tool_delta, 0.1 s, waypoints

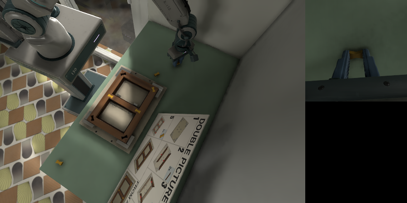R 120 662 438, 0 100 0, -83 0 -55, 23. Base. Camera 1522, -1 94 33, 100 1 0

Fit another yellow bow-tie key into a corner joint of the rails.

R500500497501500500477 B501500500
